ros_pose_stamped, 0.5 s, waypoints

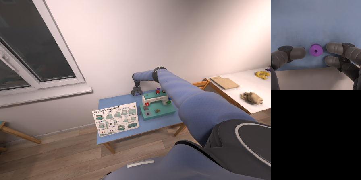R 955 -355 753, 2 0 -100, 26 96 0, 38, tips 0 -31 158, 15 29 160, -15 30 160. Base. Head -20 45. Camera 137 -34 1744, 66 -24 -71, -34 -94 0
pose: {position: {x: 0.9547, y: -0.3550, z: 0.7526}, orientation: {x: 0.133, y: 0.991, z: -0.001, w: 0.011}}
gripper: {position: 0.0377}
thumb: {thumb_x: 0.0000, thumb_y: -0.0307, thumb_z: 0.1583}
index: {index_x: 0.0152, index_y: 0.0294, index_z: 0.1598}
middle: {middle_x: -0.0152, middle_y: 0.0296, middle_z: 0.1600}
base: {forward: 0.0000, left: 0.0000, turn_left: 0.000}
head: {pan: -0.349, tilt: 0.784}

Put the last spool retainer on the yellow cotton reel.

pose: {position: {x: 0.9552, y: -0.3554, z: 0.7395}, orientation: {x: 0.133, y: 0.991, z: -0.002, w: 0.015}}
thumb: {thumb_x: 0.0000, thumb_y: -0.0308, thumb_z: 0.1583}
index: {index_x: 0.0152, index_y: 0.0300, index_z: 0.1597}
middle: {middle_x: -0.0152, middle_y: 0.0297, middle_z: 0.1599}
base: {forward: 0.0000, left: -0.0001, turn_left: 0.000}
